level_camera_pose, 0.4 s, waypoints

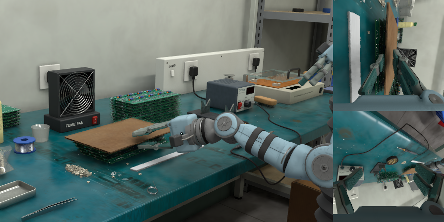R 447 248 1371, -68 73 -10, -13 -26 -96, 120. L -44 349 1054, -87 28 41, -25 -96 13, 22. Camera 401, 1 25 97, 100 -4 0
R612562593432573490487474404120 L489587514413528541475404513022

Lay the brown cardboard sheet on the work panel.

L493588511415533541470406514022
